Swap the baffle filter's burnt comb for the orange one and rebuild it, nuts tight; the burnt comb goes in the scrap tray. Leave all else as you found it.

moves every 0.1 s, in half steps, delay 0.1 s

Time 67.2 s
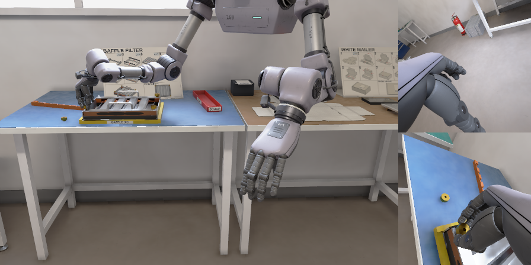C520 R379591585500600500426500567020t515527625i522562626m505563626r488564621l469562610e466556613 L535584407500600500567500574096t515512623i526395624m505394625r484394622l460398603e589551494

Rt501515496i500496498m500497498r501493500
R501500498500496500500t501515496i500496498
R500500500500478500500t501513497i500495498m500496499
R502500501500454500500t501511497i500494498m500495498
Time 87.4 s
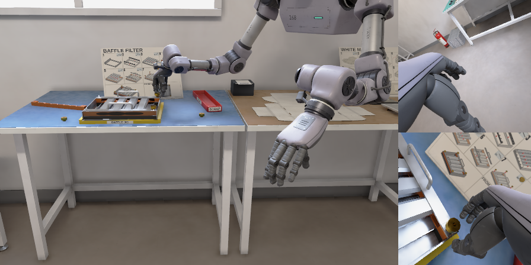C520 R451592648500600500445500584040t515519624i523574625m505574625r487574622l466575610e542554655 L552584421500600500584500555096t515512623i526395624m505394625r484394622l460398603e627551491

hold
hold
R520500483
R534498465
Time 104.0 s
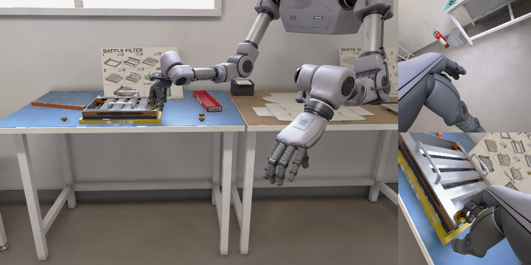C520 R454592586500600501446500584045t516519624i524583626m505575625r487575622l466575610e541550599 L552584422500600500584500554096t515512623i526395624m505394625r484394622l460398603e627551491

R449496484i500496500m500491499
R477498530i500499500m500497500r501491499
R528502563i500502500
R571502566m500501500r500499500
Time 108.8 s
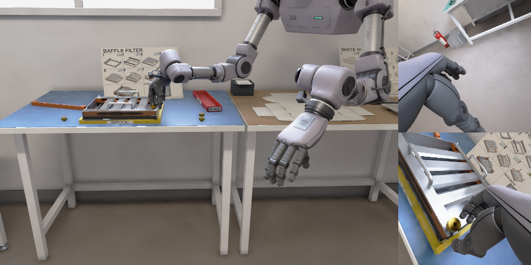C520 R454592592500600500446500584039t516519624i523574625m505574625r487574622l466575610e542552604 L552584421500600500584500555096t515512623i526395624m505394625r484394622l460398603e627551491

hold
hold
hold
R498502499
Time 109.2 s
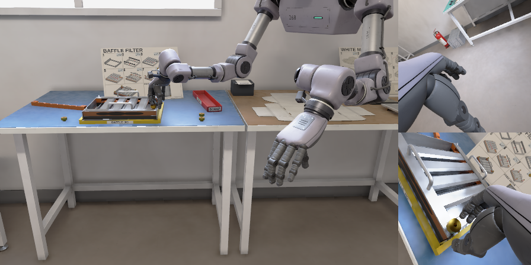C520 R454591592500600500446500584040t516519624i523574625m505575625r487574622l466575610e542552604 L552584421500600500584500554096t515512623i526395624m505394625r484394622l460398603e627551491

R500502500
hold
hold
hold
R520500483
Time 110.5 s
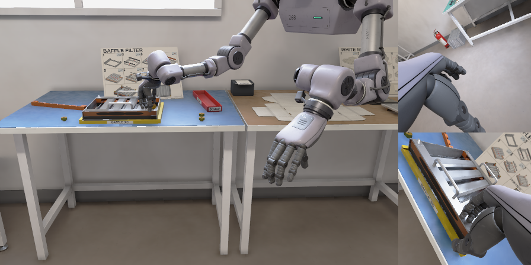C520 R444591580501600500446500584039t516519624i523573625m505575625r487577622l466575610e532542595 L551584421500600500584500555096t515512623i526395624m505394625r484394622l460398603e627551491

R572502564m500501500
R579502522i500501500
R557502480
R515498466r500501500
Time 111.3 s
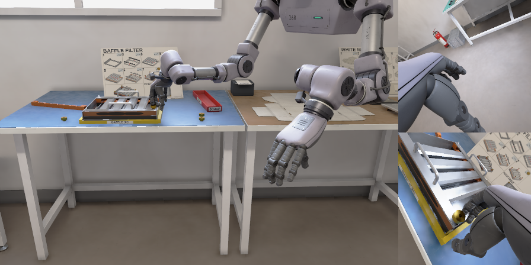C520 R455592587500600501447499585044t516519624i524582626m505574625r487575621l466575610e542551600 L552585422500600500584500554096t515512623i526395624m505394625r484394622l460398603e627551491

R471500518i499490499m500496499
R486500525i500496499m500494499
R502500517i500501500m500498500
R508500506i500503500
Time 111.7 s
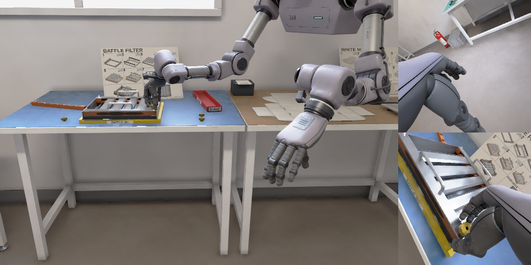C520 R450591588500600500446500584038t516519624i523571625m505574625r487575621l466575610e538549601 L551584421500600500584500555096t515512623i526395624m505394625r484394622l460398603e627551491

Rm500501500
hold
R499500502
hold
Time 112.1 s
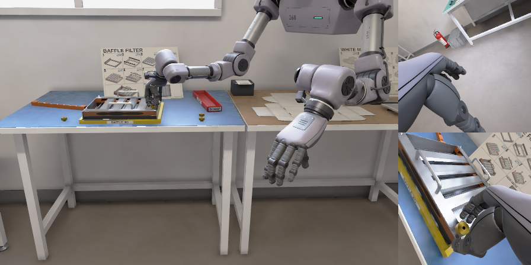C520 R451591589500600500446500584040t516519624i523574625m505574625r487575621l466575610e539550602 L551584421500600500584500555096t515512623i526395624m505394625r484394622l460398603e627551491

hold
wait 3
Rt499503500i500498500m500496500r500497500l500498500
R498498499t499505500i500496500m500495500r500495500l501497500
Rm500495500l501497500
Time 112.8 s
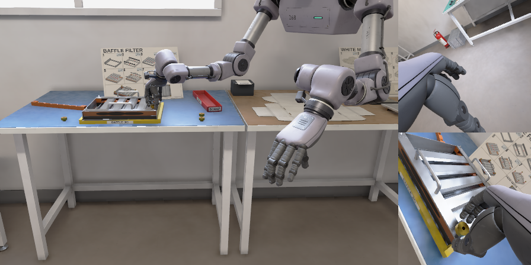C520 R451591589500600500446500584037t515521624i523573625m505572625r487574621l466574610e539550602 L551584421500600500584500554096t515512623i526395624m505394625r484394622l460398603e627551491

Rt500504500i500497500m500495500r500495500l501496500
Rt500504500i500497500m500495500r500495500l501496500
Rt500504500i500497500m500495500r500495500l501496500
Rt500504500i500497500m500495500r500495500l501495500
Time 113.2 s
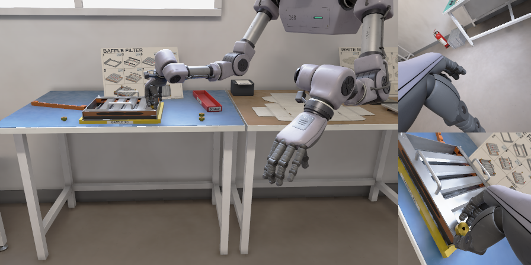C520 R451591589500600500446500584026t515526624i522569625m505566625r487567621l467569610e538549602 L551584421500600500584500554096t515512623i526395624m505394625r484394622l460398603e627551491

Rt500504500i500497500m500495500r500495500l501494500
Rt501500500i500497501m500499500r500495500l501494500
Rt500499500i500497501r500495500l501494500
Ri500496500m500500499r500495500l501493500
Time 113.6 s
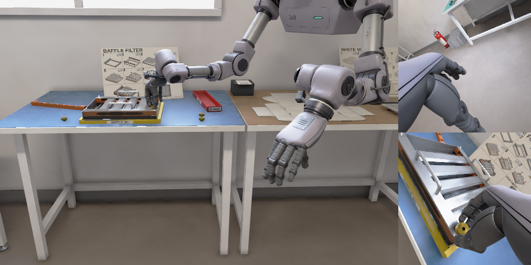C520 R451591589500600500446500584022t515527625i522565626m505564626r488561621l469563610e538549602 L551584421500600500584500554096t515512623i526395624m505394625r484394622l460398603e627551491

Ri499493500r500495500l501493499
Rt500502499i500498499m500499499r500498500l501497499
Rt501509498i500496498m500497499l500501500
Rt501514496i499493497m500496499
Rt501516496i499491498m500495499
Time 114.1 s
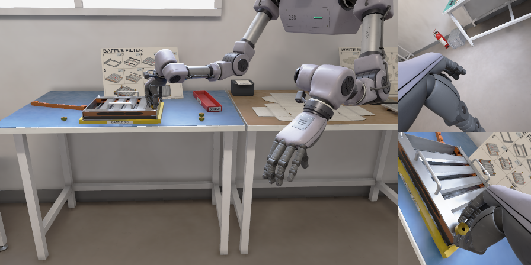C520 R450591589500600500446500584021t515528624i522563625m505564625r488556622l470557609e538549602 L551584421500600500584500554096t515512623i526395624m505394625r484394622l460398603e627551491

R502500501500488500500i499491497
R502500501500466500500
R502500501500442500500m500494498
R500500503500422500500t501515495i499491497
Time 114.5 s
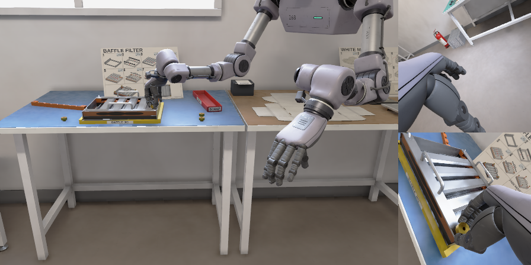C520 R450591589500600500437500578018t515530624i522562625m505563626r488557622l470558610e540551603 L551584421500600500584500554096t515512623i526395624m505394625r484394622l460398603e627551491

R500500503500412500500t501516495
R500500503500406500500
R500500503499406502500
R499500504499406502500
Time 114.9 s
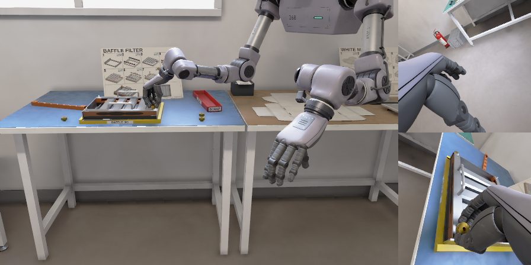C520 R451591588501600501404500528018t515530624i522562625m505563625r488557622l470558610e548558614 L552584421500600500584500554096t515512623i526395624m505394625r484394622l460398603e627551491

R499500504498406499500
R498500503498406499500
R498500503499404502500
R498500503499404502500
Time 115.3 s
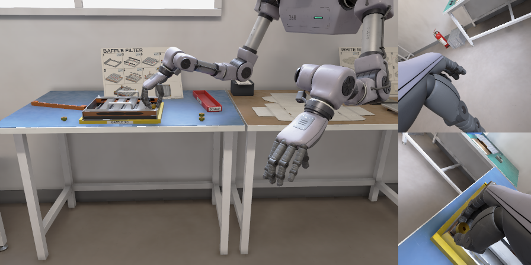C520 R451591588501600501408501462018t516529624i522562625m505563625r488557622l470558610e546559629 L552584421500600500584500554096t515512623i526395624m505394625r484394622l460398603e627551491

R498498503498408499500
R496498505498406499500
R496500502498406499500
R496500502498406499500
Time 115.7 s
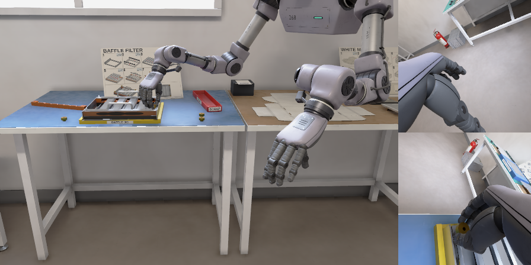C520 R451591589500600501453501412018t516529624i522562625m505563625r488557622l470558610e535554639 L552584421500600500584500554096t515512623i526395624m505394625r484394622l460398603e627551491

R496498502498428499500
R496498502498464499500
Rt499516495m500494497
R496498499500498500500
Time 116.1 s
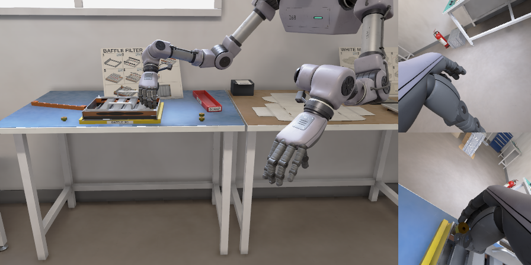C520 R451591589500600500500500400018t516530624i522562625m505563625r488557622l470558610e525546637 L552584421500600500584500554096t515512623i526395624m505394625r484394622l460398603e627551491

R496498499
hold
hold
R496494499
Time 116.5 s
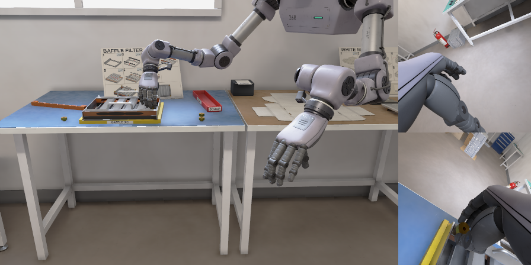C520 R451591589500600500501500400018t515530624i522562625m505563625r488557622l470558610e524546636 L552584421500600500584500554096t515512623i526395624m505394625r484394622l460398603e627551491

R494490501
R494488501
R496488499
hold
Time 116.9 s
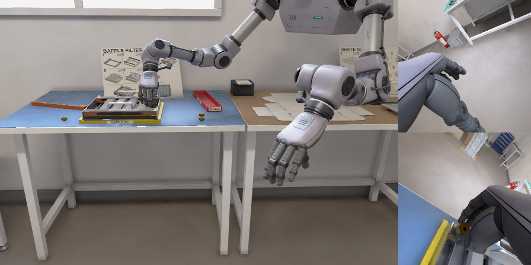C520 R451590589500600500501500400018t514530624i522562625m505564625r488557622l470558610e524546637 L552584421500600500584500555096t515512623i526395624m505394625r484394622l460398603e627551491

Rt503515496i499492498m500492497
R500500500t503510498i500495499m500493497
hold
R500492500
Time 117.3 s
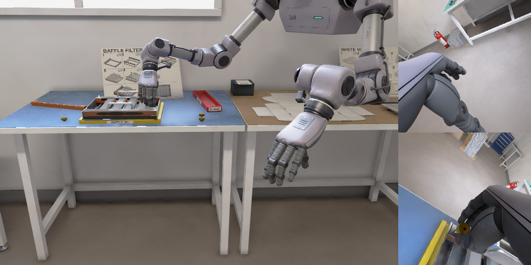C520 R451589589500600500501500400018t514530624i522562625m505564625r488557622l470558610e524546637 L552584421500600500584500554096t515512623i526395624m505394625r484394622l460398603e627551491

R504478501t501511497m500494498
R522470501500498500500
R548470506500494500500
R577480510500492500500t501512497i500494498
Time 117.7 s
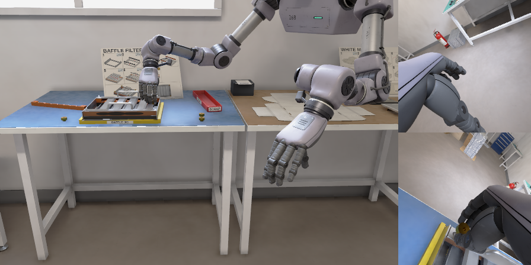C520 R452585589500600500502500400018t515529624i522562625m505563625r488557622l470558610e525546639 L551584421500600500584500554096t515512623i526395624m505394625r484394622l460398603e627551491

R598492513500490500500t501513496i499493498m500493497
R606500512500490497500t501515496i499492498
R609500512500488497500t501516496m500492497
R609500512500488497500
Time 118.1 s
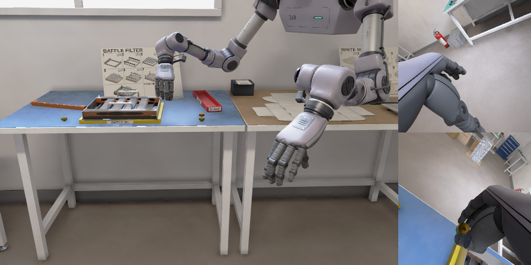C520 R471583591499600500508500400018t515530624i522562625m505563625r488557622l470558610e536552651 L552584421500600500584500554096t515512623i526395624m505394625r484394622l460398603e627551491

R609502514498486499500t502516495
R609508514498486499500
R609512512501488498500
R604520511501488498500
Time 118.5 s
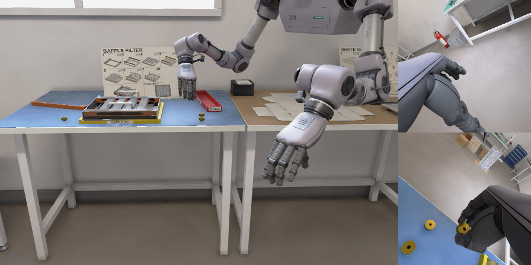C520 R494583594499600500518500402018t514530624i522562626m505563625r488557622l470558610e550555663 L551584421500600500584500554096t515512623i526395624m505394625r484394622l460398603e627551491

R603530510500488497500
R592546511500488497500
R574564508498490499500t501510497i500494498m500493497
R552572504500492500500
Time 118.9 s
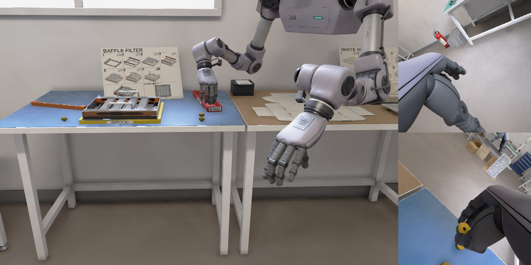C520 R515589596500600500526500403018t514530624i522562626m505563625r488557622l470558610e567558668 L552584421500600500584500554096t515512623i526395624m505394625r484394622l460398603e627551491

R528566503501494498500
R509554502t502513496
R500538503t502515496i500494498
R500520500t502516495i499493497m500493497
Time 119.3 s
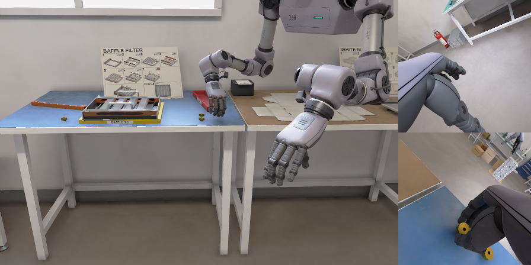C520 R522603597500600500530500405018t514529624i522561625m505563625r488557622l470558610e579561663 L552584421500600500584500555096t515512623i526395624m505394625r484394622l460398603e627551491

Rt502513496i500494498
Rt502511498i500495499m500494498
hold
Rt501511498
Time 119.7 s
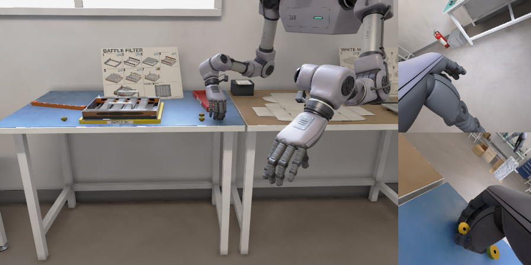C520 R522606597500600500530500405018t515529624i522562625m505563625r488557622l470558610e579561662 L552584421500600500584500554096t515512623i526395624m505394625r484394622l460398603e627551491

R500500500
Rt500508498i500496499m500495498
Rt500503499i500499499m500498499
Rt500499500i500501500m500501500
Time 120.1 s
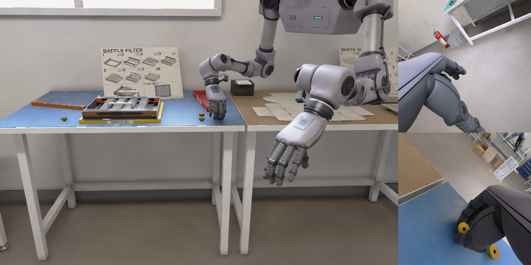C520 R522606597500600500530500405018t515529625i522562626m505563625r488557622l470558610e579561662 L551584421500600500584500554096t515512623i526395624m505394625r484394622l460398603e627551491

Rr500501500l500501500
Ri500501500m500501500r500502500l500502500
Rt500499500i500501500m500501500r500502500
Rt500497500i500503500m500503500r500504500l499504500
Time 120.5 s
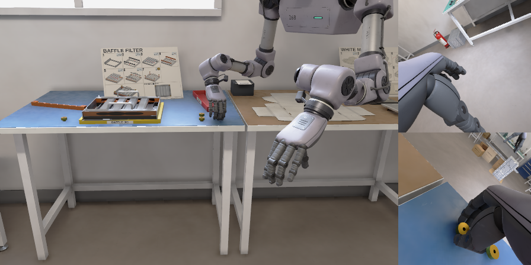C520 R522606597500600500530500405022t515528625i522564626m505565625r488558622l469559610e579561662 L551584421500600500584500554096t515512623i526395624m505394625r484394622l460398603e627551491

Rt500493500i501508500m500507500r499508500l498508500
Rt500492500i501510500m500510500r499511500l497513500
Rm500507500r499512500l497512500
Rm500503500r499509500
